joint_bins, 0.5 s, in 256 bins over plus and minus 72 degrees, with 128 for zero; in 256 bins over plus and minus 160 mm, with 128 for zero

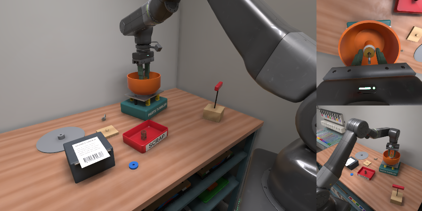R joints 19 61 43 0 77 159, 691 -288 180, 0 0 -100, -3 100 0, 39. Torso joints 504. Base. Camera 183 348 402, 50 -76 -42, -83 -56 0

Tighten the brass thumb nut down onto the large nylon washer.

128 128 129 128 127 33 90 128 128 128 128
